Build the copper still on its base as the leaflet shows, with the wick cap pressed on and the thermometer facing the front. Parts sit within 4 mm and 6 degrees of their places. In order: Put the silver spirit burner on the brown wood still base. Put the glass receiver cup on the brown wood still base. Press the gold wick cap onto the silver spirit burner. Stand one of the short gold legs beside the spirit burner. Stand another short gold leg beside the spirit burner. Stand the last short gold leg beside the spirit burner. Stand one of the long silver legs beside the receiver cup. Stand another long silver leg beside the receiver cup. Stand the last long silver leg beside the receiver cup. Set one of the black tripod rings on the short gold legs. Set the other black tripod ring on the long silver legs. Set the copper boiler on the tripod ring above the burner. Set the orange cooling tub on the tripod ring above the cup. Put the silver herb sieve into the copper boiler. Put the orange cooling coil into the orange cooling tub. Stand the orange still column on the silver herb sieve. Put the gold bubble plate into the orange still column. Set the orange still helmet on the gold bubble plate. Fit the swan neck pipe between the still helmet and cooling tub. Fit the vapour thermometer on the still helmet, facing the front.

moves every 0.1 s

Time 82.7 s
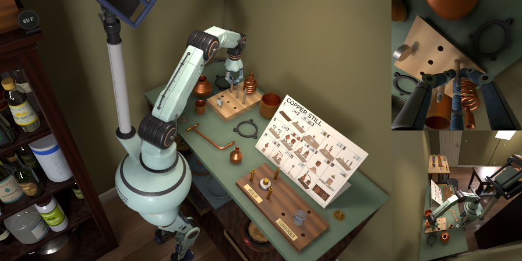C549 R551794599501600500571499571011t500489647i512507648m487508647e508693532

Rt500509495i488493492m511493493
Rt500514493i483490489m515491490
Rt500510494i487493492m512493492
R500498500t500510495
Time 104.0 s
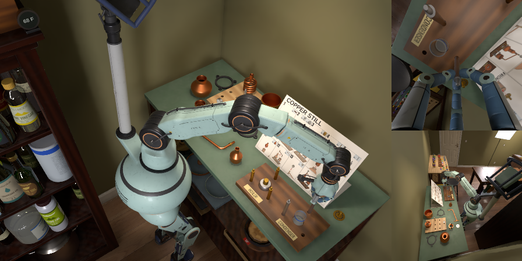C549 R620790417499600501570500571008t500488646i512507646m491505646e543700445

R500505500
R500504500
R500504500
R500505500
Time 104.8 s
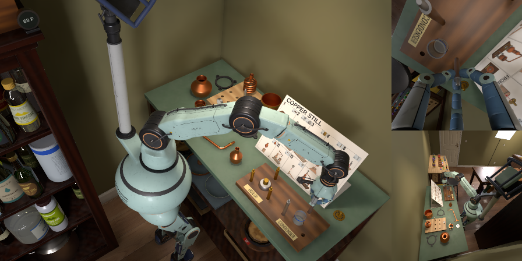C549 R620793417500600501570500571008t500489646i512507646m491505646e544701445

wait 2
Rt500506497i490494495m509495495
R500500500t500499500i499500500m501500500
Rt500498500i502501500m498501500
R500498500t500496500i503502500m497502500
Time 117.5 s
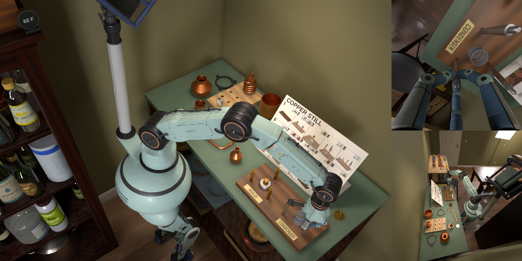C549 R608793393502600499570500571007t500489646i509505646m487507646e537697434

R500502500
hold
Rt499512494i481492488m520489488
hold
Rt500509495i485494491m515492491
Rt500503498i495498497m505497497
Rt500499500i501501500m499500500
R500499500t500497500i502502500m497501500
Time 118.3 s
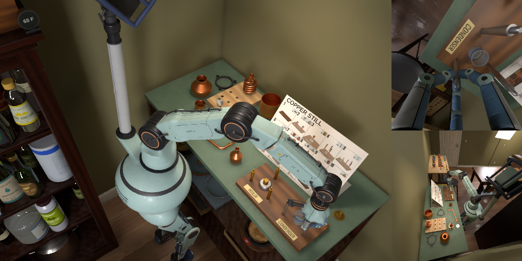C549 R608793393502600499570500571011t500488646i510506646m486508646e537697434

R500497500t500495500i504502500m496502500
R500490500t500482500i516509500m486509500
R500482500t500474500i525514500m477514500
R499473502t500470501i532518500m470518500
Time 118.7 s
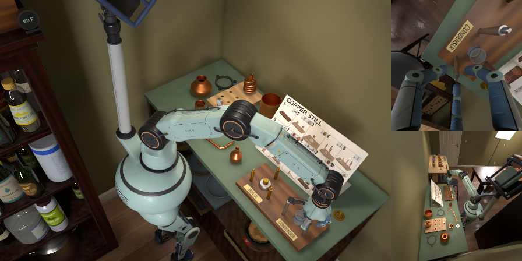C549 R608788393502600499570500571052t500466647i528516647m469518647e536695434

R498468507t500473500i525515500
R494473524500501500500
R489483541
R487490550500501500500i503501500
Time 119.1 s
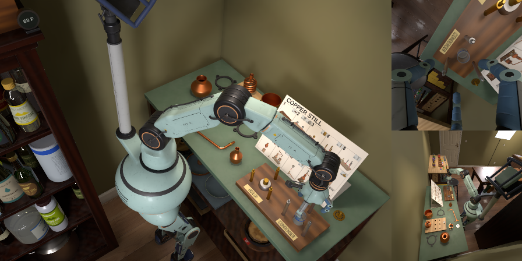C549 R604778406502600498571500570095t500445647i547528647m452528647e531685441

R486495552
R486498552501502501500
R486500552501502501500
R487501552
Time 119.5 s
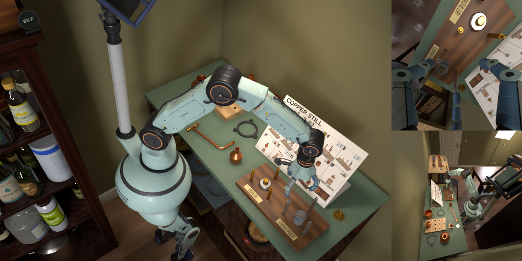C549 R599777425502600498573500569096t500444647i548528647m451528646e524675453

R487501552501501500500
R487501552501502500500
R486501552501502501500
R486501552501502501500
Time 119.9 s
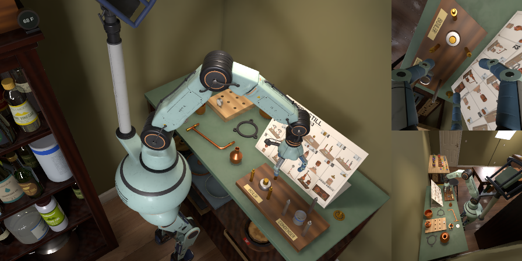C549 R593777448502600499574499567096t500444647i548528647m451528646e519670464

R487501551
R487501552501502500500
R486502552
R486502551500502501500
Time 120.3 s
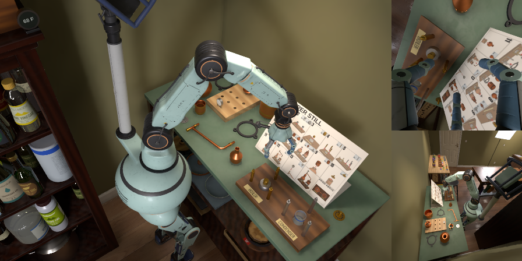C549 R586778474502600499576499565096t500444647i548528647m451528646e513666473

R487501551
R487501551501502500500
R486501552
R486501552501502500500
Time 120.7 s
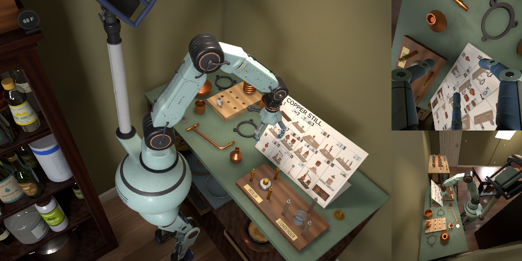C549 R580779497502600499578499563096t500444647i548528647m451528646e510665481

R487502551501502501500
R487502552501502501500
R487501551
R486501551501502500500
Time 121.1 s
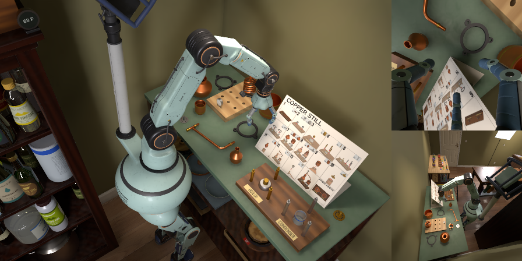C549 R574779519502600499580499560096t500444647i548528647m451528646e508666489

R486502552
R487502552501502500500
R487501552
R487501551501502501500
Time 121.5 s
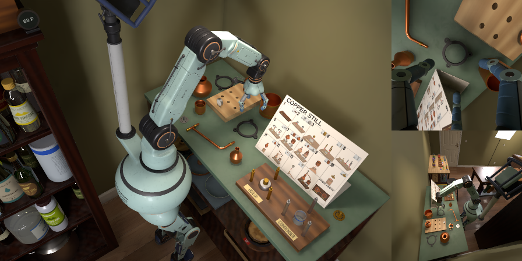C549 R567780542502600499581499558096t500444647i548528647m451528646e508669498

R487501551
R486502552501502500500
R486502552501502500500
R486502552
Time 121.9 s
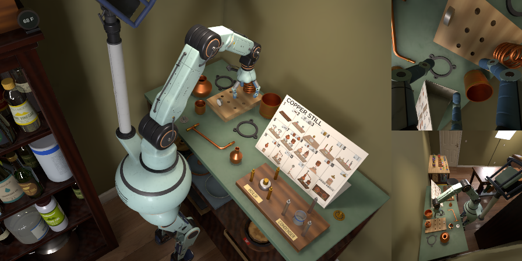C549 R561781565501600500583499555096t500444647i548528647m451528646e508674509

R487502552501501500500
R487501551501502500500
R486501551501502500500
R486503552501502500500
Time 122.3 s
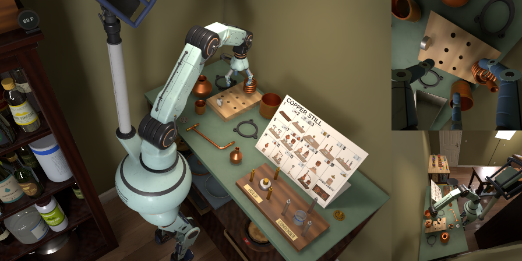C549 R555781587501600500585499553096t500444647i548528647m451528646e507682521

R487504552
R487507551501501500500
R487511550501502500500
R488517548
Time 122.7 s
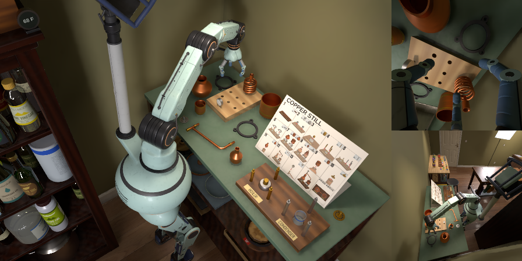C549 R549785610501600500586499551096t500444647i548528647m451528646e507695535

R488524545501501500500
R489532539501501500500
R492539533501502500500
R495541523
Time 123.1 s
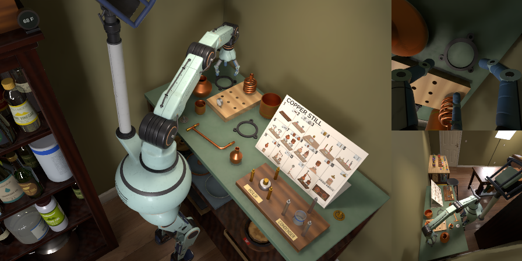C549 R545797624501600500587499549096t500444647i548528647m451528646e506717548

R497539514501501500500
R499532507
R500525503
R500513501
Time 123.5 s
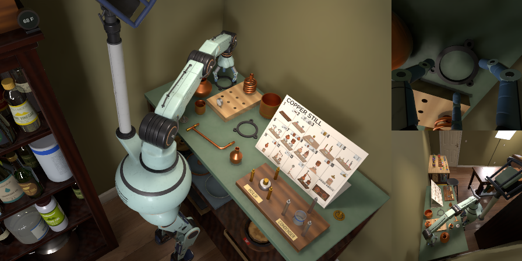C549 R543812628500600501587499549096t500444647i548528647m451528646e506730551

R500505500
hold
hold
R501508501
R501516501
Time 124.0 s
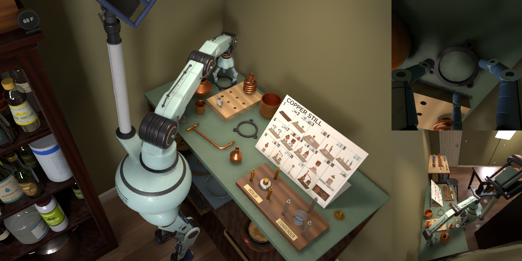C549 R544814628501600501587499549096t500444647i548528647m451528646e506731552

R501518500
R500513500
R500507500
hold
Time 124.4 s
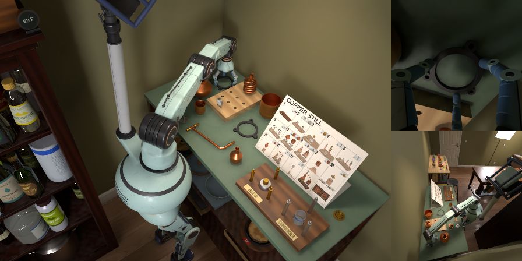C549 R544818629501600501587499549096t500444646i549528647m451528646e507735552

hold
Rt500506500i496498500m505497500
hold
Ri496498500
Ri496498500m505497500
Rt500505500i496498500m505497501
Ri495498500m501499501
Rt500505500i495498500
Rt500500501i495497500
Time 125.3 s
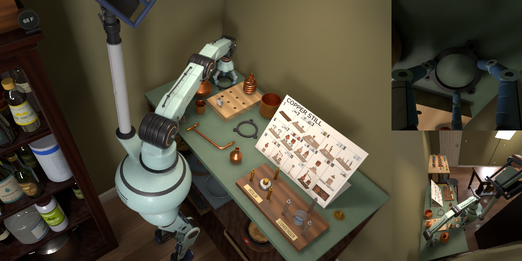C549 R544818629501600501587499549089t500449647i545526646m453527646e506735552

hold
Rt500505500i493496500m507496500
Rt500516498i481489498m520489498
Rt500526495i469482492m531482493
Rt500528493i466480490m534481491
R500499499t500528494
R500489499
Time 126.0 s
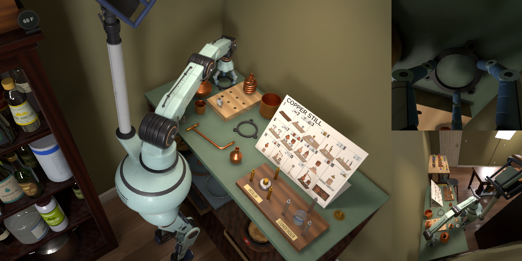C549 R544818628501600501587499549088t500449647i545526647m454527646e506734552

R500476499m534480491
R500466497500499500500
R501460492500498500500
R503455484500497501500
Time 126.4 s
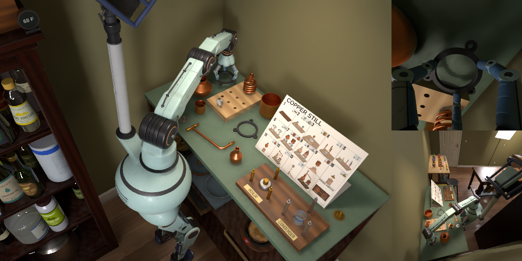C549 R544808627501600501587499550088t500449647i545526647m454527646e506724550

R505456474500496501500
R506462464500496500500
R508469456499497500500
R508476452499497500500
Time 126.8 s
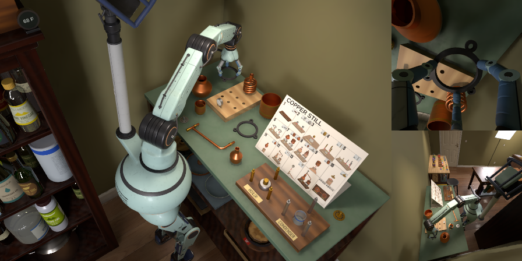C549 R546790615501600502584498554088t500450647i545526647m454527646e506700539

R509484449499496500500
R510490447499495501500
R510494446499496501500
R510497447500496500500
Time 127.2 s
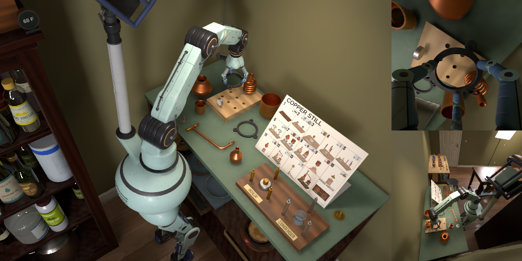C549 R551784590500600502580499560088t500450647i545526647m454527646e506684524

R510498447500495500500
R510498447499495500500
R510498447499496500500
R510499446499496500500
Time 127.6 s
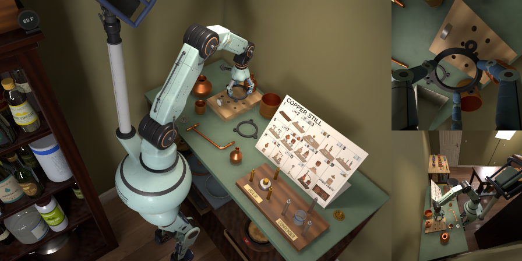C549 R555783570501600502576498565088t500450647i545526647m454527646e506674511

R509499447499495500500
R509498447499495500500
R510498447499496500500
R510498447499496500500
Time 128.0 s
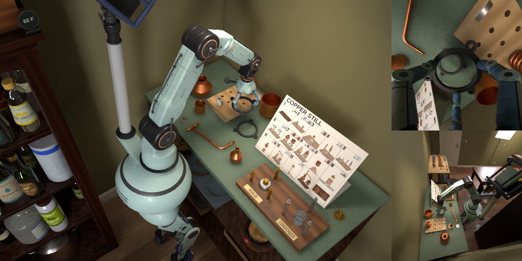C549 R560783543501600502571498571088t500450647i545526647m454527646e505668499

R510498447499495500500
R510498447499495500500
R510499446499496500500
R510499447499496500500
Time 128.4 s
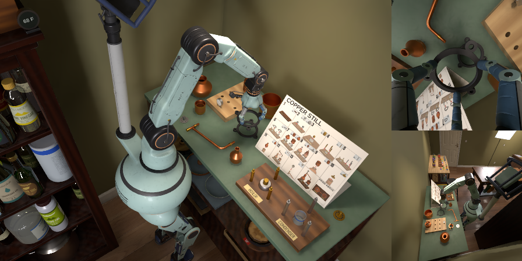C549 R565782520501600501566499576088t500450647i545526647m454527646e505664489

R510499447499495500500
R510498447499495500500
R510498446499496500500
R510498447500496500500
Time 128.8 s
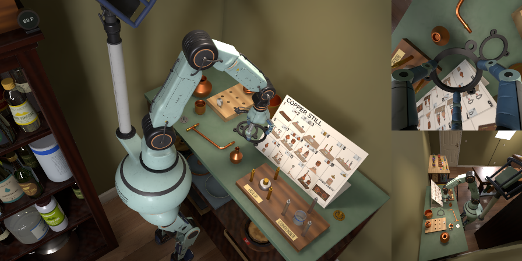C549 R569782496500600501560499580088t500450647i545526647m454527646e505663481

R510499447500496500500
R511499446499496500500
R511500447499497500500
R511502447499497500500
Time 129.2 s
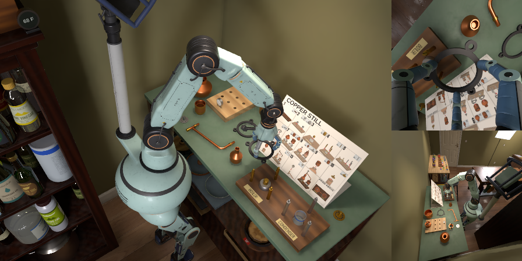C549 R573782476500600502556499583088t500450647i545526647m454527646e507663473

R510504450499497500500
R509506455499497500500
R507508464499498500500
R505511476499499500500
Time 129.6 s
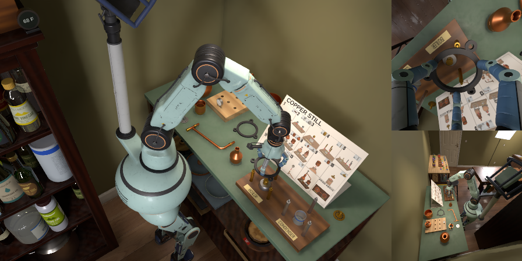C549 R577785454500600501551499586088t500450647i545526647m454527646e512666466

R503510486499499500500
R502505494
hold
hold
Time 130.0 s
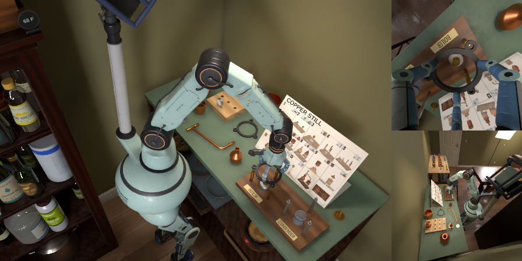C549 R579787450500600501551500586088t500450647i545526647m454527646e515667464

hold
R499500500500500499500
hold
R499502500
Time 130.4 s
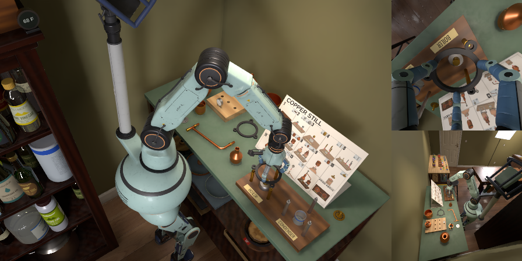C549 R578788450500600501551499586088t500450647i545526647m454527646e515667464

R500504500
R501505500
R500505500
R500505500
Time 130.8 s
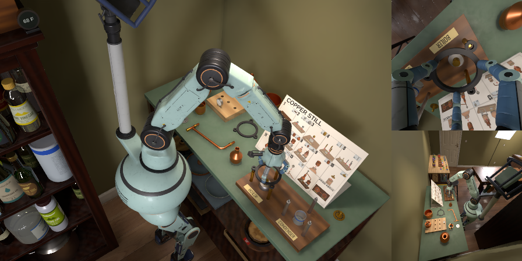C549 R578790450500600501551499586088t500450647i545526647m454527646e516668464

R500505500
R500505500
R500505500
R500505500
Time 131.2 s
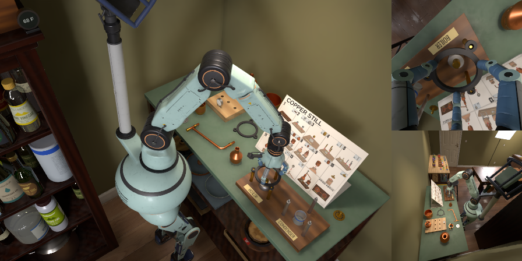C549 R578792450500600501551499586088t500450647i545526647m454527646e517669463

R500505500
R500503500
R500501500
hold
hold
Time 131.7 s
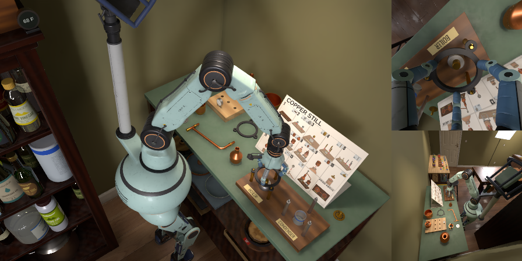C549 R578794450501600500551499586088t500449647i545526647m454527646e518669463

Rt500524495i470482492m531482493
R500500500t500510499i485491498m516490499
R500499500t500494501i503501501m499500501
R500498500t500488500i509505500m492504500
R500494500t500487500i511506500m491505500
R500491500t500490499i508505499
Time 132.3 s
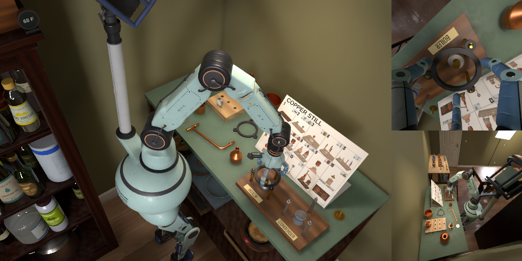C549 R578792450501600501551499586107t500438647i553531647m447530647e517669463

Rt500497500i503502500m497502500
R500498500t500501500
Rm501500500
Ri499499500
R500499500t500505500i497498500m504498500
R500492503
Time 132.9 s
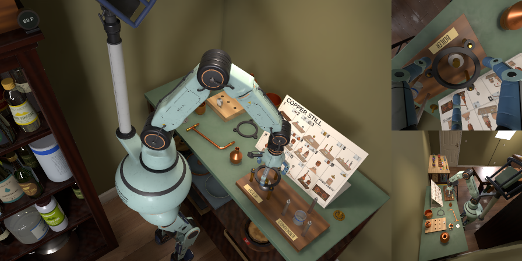C549 R578791450500600501551499586107t500439647i554531647m447531647e516668464

R499485507i496498500m504498500
R498481518i496498500m503498500
R497481529500501500500t500501500
R496485541t500502500
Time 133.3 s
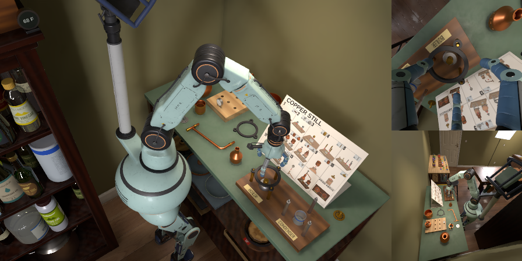C549 R578783457501600500551499586099t500442647i549529647m450529647e511665467

R495489549500502500500t500504500i493496500m507496500
R494494553t500501500i499499500m501500500
R494497554501501500500t500505500i492495500m508495500
R494500554501502500500t500499500i503501500m497501500
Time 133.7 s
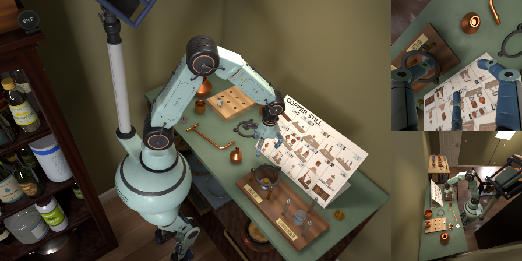C549 R575780480501600500553499585090t500445647i545526647m454527647e506663475

R495502553
R495503554500502501500
R495505554
R494508554501502500500
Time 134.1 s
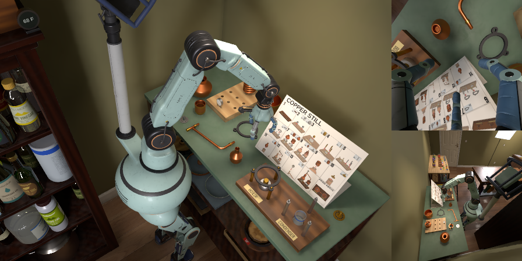C549 R573781500501600499555500583095t500444647i548527647m452527647e507664484

R495512552
R495518549501501500500
R496524547501502500500
R496532541501502500500
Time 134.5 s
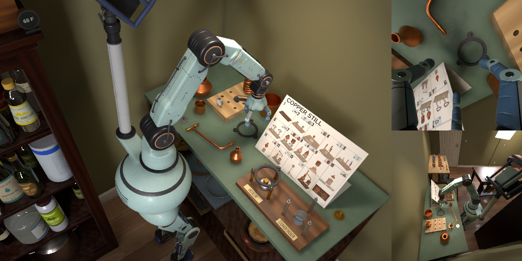C549 R570789525501600500558500582095t500444647i548528647m451528647e511669494

R497539534
R498541523501501500500
R499539514
R500533507501501500500
